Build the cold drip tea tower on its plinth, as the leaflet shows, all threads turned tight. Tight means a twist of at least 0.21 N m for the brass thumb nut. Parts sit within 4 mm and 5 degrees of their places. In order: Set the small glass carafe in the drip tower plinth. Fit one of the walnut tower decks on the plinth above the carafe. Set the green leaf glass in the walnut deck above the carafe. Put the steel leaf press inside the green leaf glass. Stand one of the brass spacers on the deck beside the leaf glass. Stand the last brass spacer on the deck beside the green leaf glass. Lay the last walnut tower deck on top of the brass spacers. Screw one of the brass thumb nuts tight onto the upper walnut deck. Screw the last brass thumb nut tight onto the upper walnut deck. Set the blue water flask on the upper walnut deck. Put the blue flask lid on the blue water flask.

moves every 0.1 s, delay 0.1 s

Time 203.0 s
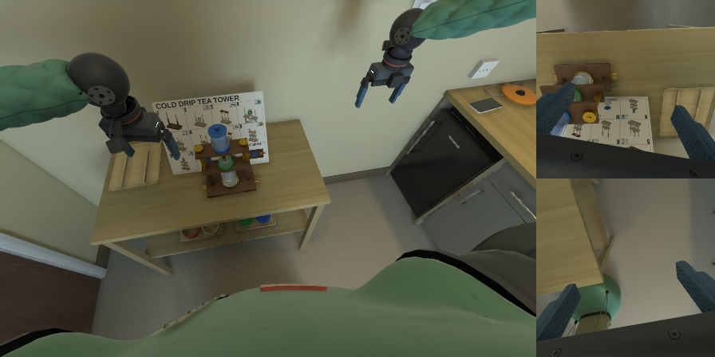C557 R588620403500600500598500520110e660497323 L427613342500600505400499507110e317553278

done
